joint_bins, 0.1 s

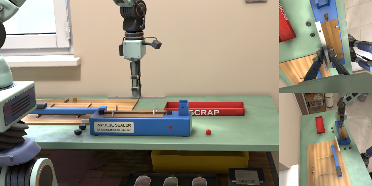R joints 51 40 14 98 -12 44 -121, 422 -334 134, 0 1 -100, -100 2 0, 15. Torso joints 417. Base. Camera -1110 -613 504, 96 17 -23, 16 -99 -5

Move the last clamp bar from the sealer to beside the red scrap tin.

125 138 128 114 127 132 129 17 128 128 128 128
